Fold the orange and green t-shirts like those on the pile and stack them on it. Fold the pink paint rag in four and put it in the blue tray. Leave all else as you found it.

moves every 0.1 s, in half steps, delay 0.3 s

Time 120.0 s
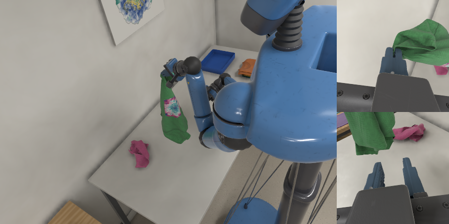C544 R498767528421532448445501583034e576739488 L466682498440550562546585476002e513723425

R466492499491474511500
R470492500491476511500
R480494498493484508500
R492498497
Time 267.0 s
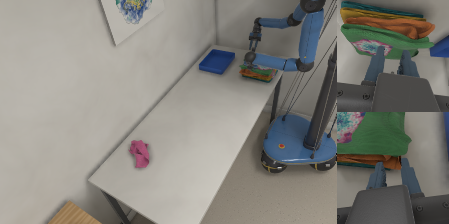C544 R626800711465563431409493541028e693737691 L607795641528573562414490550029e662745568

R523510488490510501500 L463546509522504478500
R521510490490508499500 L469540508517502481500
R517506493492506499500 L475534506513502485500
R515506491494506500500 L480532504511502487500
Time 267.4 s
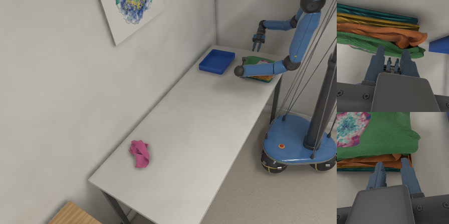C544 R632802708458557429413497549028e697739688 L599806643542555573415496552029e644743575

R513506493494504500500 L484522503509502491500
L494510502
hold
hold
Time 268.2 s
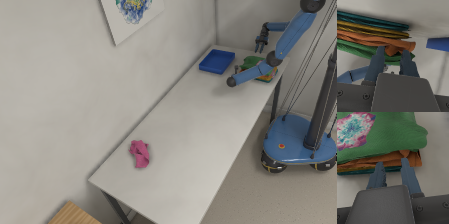C544 R635804707456553428415500553028e699740687 L593812645548543577415500553029e625738580

hold
hold
hold
R500496498491508491528 L504494502507504511528
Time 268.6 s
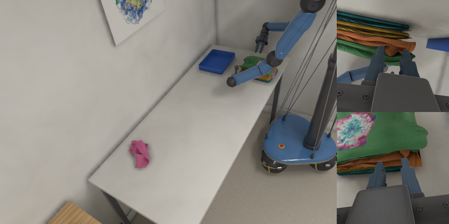C544 R635804707456553428415500553028e699740687 L593812645548543577415500553029e625738580

R500492496481516483500 L508488505516508521500
R500492494478518478500 L510486505518510525500
R500492494478516476500 L510484505518510527500
R498490496478516478500 L510484505518510527500
R498490496478516478500 L510486505516508525500
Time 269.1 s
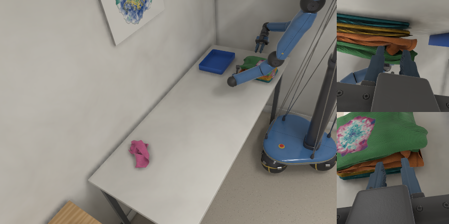C544 R635803706454550427420513558029e700740687 L594811645547542578418487556043e630740579

R498492494478516478500 L508486507518508525500
R498492494478516478500 L508486507518510527500
R498492494478516478500 L510486505518510527500
R498492494478516478500 L510484505518510525500
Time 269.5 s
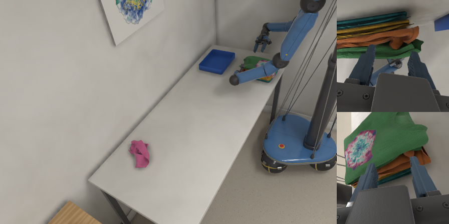C544 R635801705453545424432536564056e699739688 L597808646544541580427463558057e636742577

R500492494478516478500 L510484505516510525500
R498492496478516478500 L510486505516510525500
R498490496478518476500 L510486507518510525500
R498490496478518476500 L510484507518510525500
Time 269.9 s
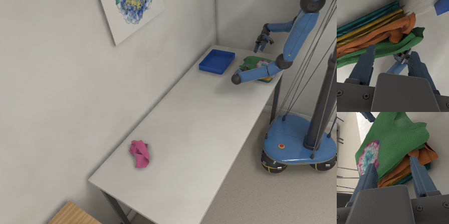C544 R634799704451540423448558563056e700739688 L598804648542538582442442557057e640743576

R498492496478516478500 L510484505518510527500
R498492496478516478500 L508486505518510527500
R498492496478516478500 L510486505516508525500
R498492496478516478500 L510486505516508525500
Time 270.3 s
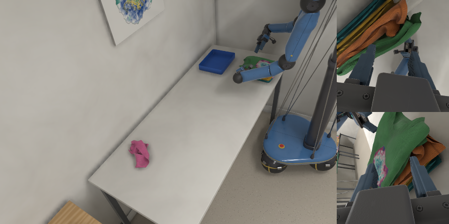C544 R634797703447536423468576557056e701740686 L600801649541536584460424552057e644743575

R498492496478516478500 L510484505518510525500
R498492496478516478500 L510484505518510525500
R498492496478516478500 L510484505516510527500
R496492496478518478500 L510486505516510527500
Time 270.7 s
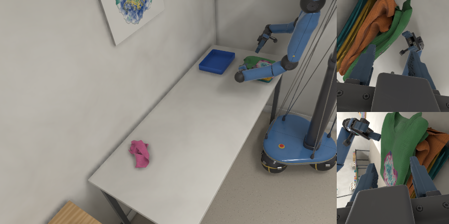C544 R634796702444531424489589545056e702741684 L602798650540533586480412543057e647744574

R496492496480518478500 L510484505518510525500
R498492496479514480500 L510486505516510523500
R500496498487508489500 L506492502511506515500
hold
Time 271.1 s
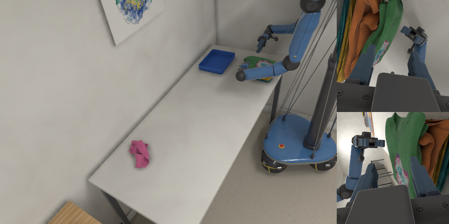C544 R633794701439529426510595529056e704742681 L604795651540530587502405531057e649744573

R500500500
R500500500500500500500
L500500500
R500508500e500510498 L500510500e502510500
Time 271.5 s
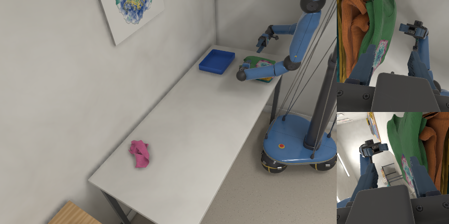C544 R633793701437527427518596521056e705742680 L606793652541527587512404525057e649744573

R500526500e500528498 L500526500e502528500
R500540500e500540498 L500540500e502540500
R500544500e500542500 L500544500e500542500
R500542500e500540500 L500542500e500540500
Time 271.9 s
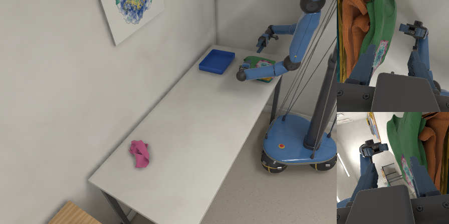C544 R633795701437527427518596521056e705745680 L606795652541527587512404525057e649747573

R500532500e502538496 L500532500e504538498
R500516500e502522496 L500516500e504522498
hold
hold
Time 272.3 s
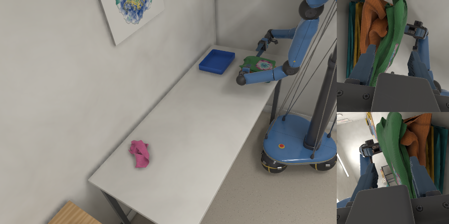C544 R633805701437527427518596521056e705754680 L605805652541527587512404525057e649756573

hold
L500500500
hold
R492502493 L505502508
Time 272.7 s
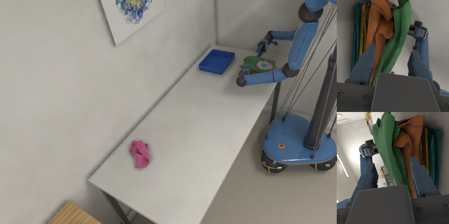C544 R633806701437527427518596521056e705755680 L606806652541527587512404525057e649757573

R485502485 L510504521
R483502481 L514504525
R485502481 L512502523
R487502483 L513502519498500500500
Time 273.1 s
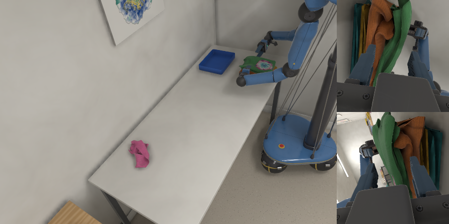C544 R631806699437527427518596521056e704755680 L607806654541527587512404525057e649757573

R489502483 L511502517
R491502483 L511500517
R491500483 L511500517
R489500485 L511500515
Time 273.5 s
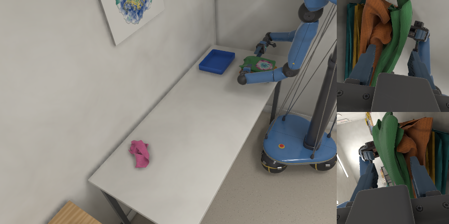C544 R628807695437527427518596521056e704755678 L609807659541528587512404525057e650757574

R489498485 L511498515
R489498483 L511498517
R489498483 L509498517
R489498483 L509498517
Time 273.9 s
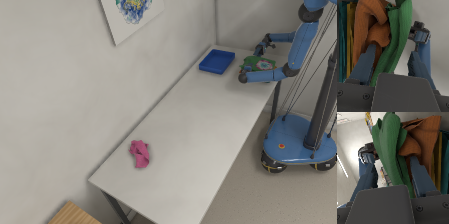C544 R626807692437527427518596521056e705756676 L612807662541528587512404526057e650757574

R489498485 L511496517
R493498489 L507498511
hold
R500500500
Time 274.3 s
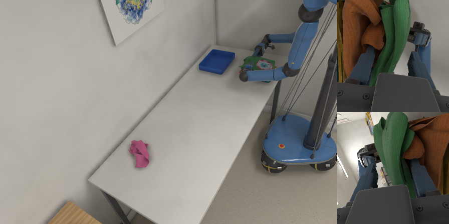C544 R623806688437527427518596521056e705756674 L614806666541528587512404525057e651757575

hold
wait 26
R494500504 L494498506
R489500507 L485498509
R487500509 L483500509
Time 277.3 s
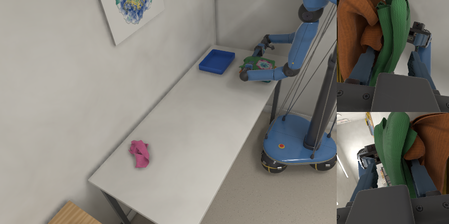C544 R623806688437527427518596521056e705756674 L614806666541528587512404526057e651757575

R489500509 L483500509
R489498509 L483498509
R487500509 L485500509
R487500509 L485500509
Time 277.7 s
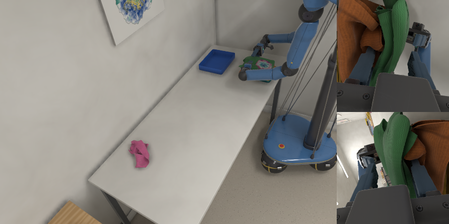C544 R621806689437527427518596521056e703755676 L611806668541528587512404525057e647756577

R489500509 L483498509
R489500509 L483498509
R489500507 L485500509
R494498504 L492500503
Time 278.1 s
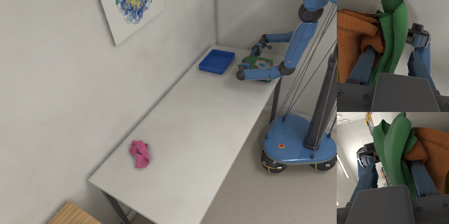C544 R618806691437527427518596521056e700754679 L608806670541528587512404525057e644756579

R498498502
hold
hold
hold
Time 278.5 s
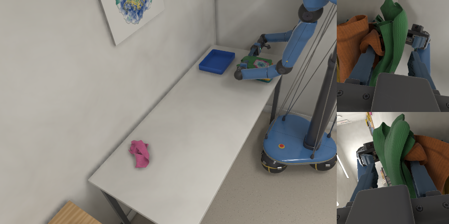C544 R617806693437527427518596521056e699754680 L605806671541528587512404525057e642755580

hold
hold
hold
hold
hold
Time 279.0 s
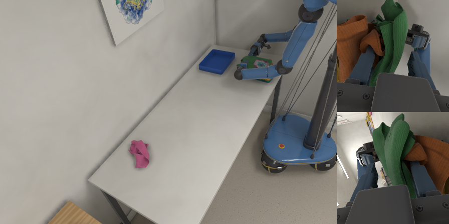C544 R617806693437527427518596521056e699754680 L605806671541528587512404525057e642755580

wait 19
R496502506 L492502503
R489502509 L483504507
R487504511 L481504509
R487504513 L481506509
R487504513 L481504509
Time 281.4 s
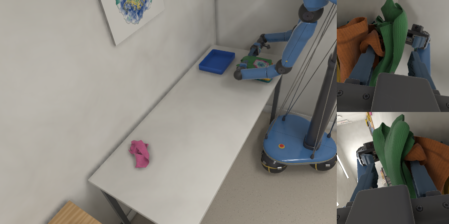C544 R616806694437527427518596521056e698753682 L604806672541528587512404525057e640755582

R487504511 L481504509
R487502513 L481504507
R489502513 L479502506
R489502513 L479502506
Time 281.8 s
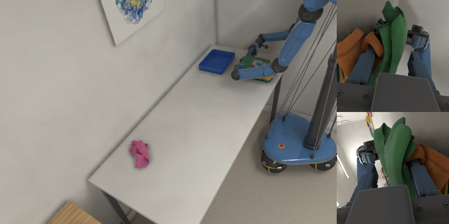C544 R613807696437527427518596521056e694751686 L600807674541528587512404525057e635753585

R489504515 L479502506
R489504515 L480504504
R491502517 L478502502
R494502522 L476502498
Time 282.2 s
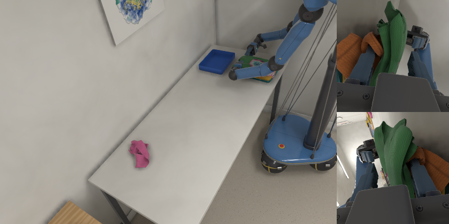C544 R610808699437527427518596521056e690749691 L595808675541528587511404525057e630751588

R498502528 L474502494
R498502530 L475502490
R502500530 L475502486
R514498531 L478498476
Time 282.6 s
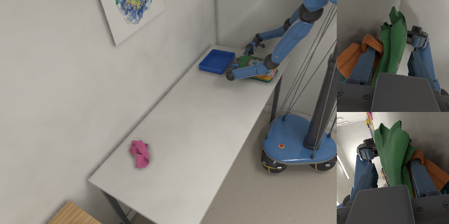C544 R609809704437527427518596521056e686745697 L590809675541528587512404525057e624748590

R526494530 L481494464
R536490531 L485490455
R536490529 L487488455
R523492518 L494494471
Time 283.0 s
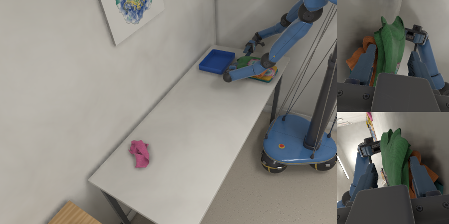C544 R612808711437527427518596521056e684740704 L585808670541528587512404525057e620747589

L499498492
hold
hold
hold
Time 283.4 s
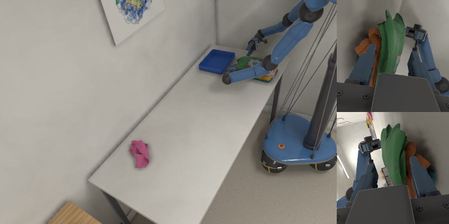C544 R617807715437527427518596521056e687741705 L583807663541528587512404525057e621748585

hold
hold
hold
hold
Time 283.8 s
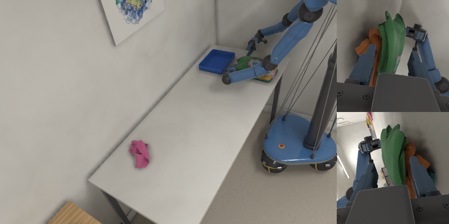C544 R616807715437527427518596521056e687741705 L583807664541528587512404525057e621748586

hold
hold
hold
hold
hold
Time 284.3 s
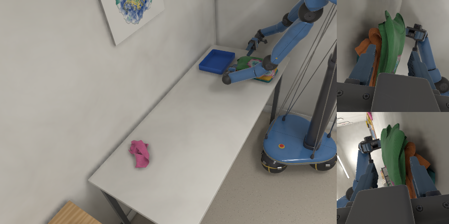C544 R617807715437527427518596521056e687741705 L583807664541528587512404525057e621748586

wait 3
R482488503500500500490 L491488515500500500490
R463476505 L482476531
R458474505 L477472536
R462476505 L479476535
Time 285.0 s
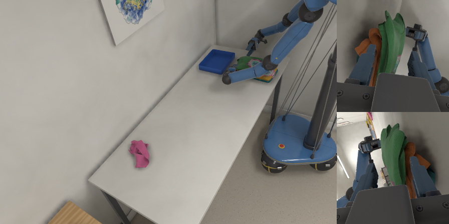C544 R615806715437527427518596521056e686740705 L582806665541528587512404525057e621748586

R476484504 L486486521
R492494501
L502498500
hold
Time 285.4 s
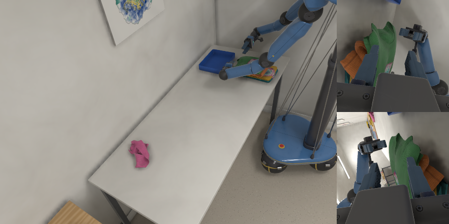C544 R607801717437527427518596521046e682738707 L578801672541528587512404526047e616745590

hold
hold
hold
R500504500e502508496 L500504500
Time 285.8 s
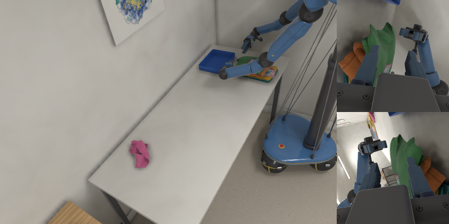C544 R607801716437527427518596521046e682738707 L578801672541528587512404525047e616745590

R500518500e502522496 L500516500e500516500
R502534500e502536496 L500532500e498532500
R500544500e500540502 L500544500e498540502
R500548500e496538506 L500548500e496542502
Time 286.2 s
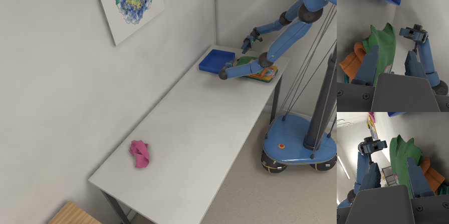C544 R607803716437527427518596521046e682740707 L578803672541528587512404526047e616746590

R498542502e500542500 L500542500e500542500
R500530502e507544492 L500530500e504540496
R500514500 L500514498
hold
